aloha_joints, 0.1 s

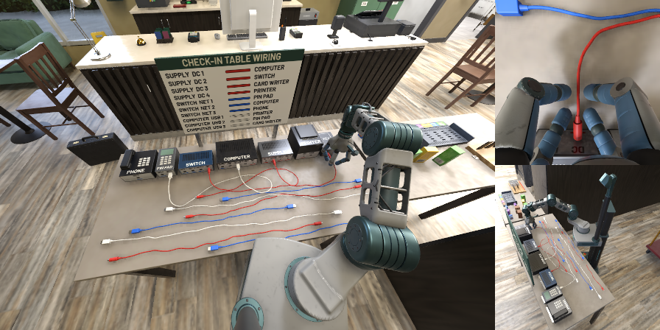R joints 41 -45 52 69 8 67 -73, 645 -101 32, -13 -6 -99, 33 94 -10, 31, tips 0 -25 157, 25 0 157, 0 25 157, -25 0 157. Torso joints 578. Base. Head 16 54. Camera 11 183 720, 57 16 -81, 28 -96 0
[0.714, -0.783, 0.903, 1.196, 0.137, 1.172, -1.281, 0.19, 0.000, -0.025, 0.157, 0.025, 0.000, 0.157, 0.000, 0.025, 0.157, -0.025, 0.000, 0.157, 0.578, 0.000, 0.000, 0.000, 0.279, 0.941]

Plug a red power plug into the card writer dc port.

[0.714, -0.783, 0.903, 1.196, 0.138, 1.171, -1.281, 0.17, 0.000, -0.025, 0.157, 0.025, 0.000, 0.157, 0.000, 0.019, 0.158, -0.019, 0.000, 0.158, 0.578, 0.000, 0.000, 0.000, 0.278, 0.941]
